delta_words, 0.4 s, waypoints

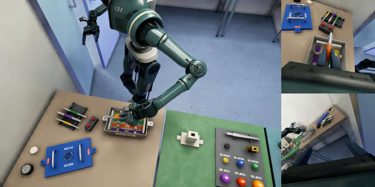R -384 846 1005, -6 36 -93, -90 39 21, 110. L -134 895 431, -76 64 12, 15 0 99, 14. Base. Camera 1840, -2 83 55, 100 3 0

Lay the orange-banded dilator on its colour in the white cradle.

R right 0 L right 33 down 10 near 13 tipaway 0 close 14 B500500500
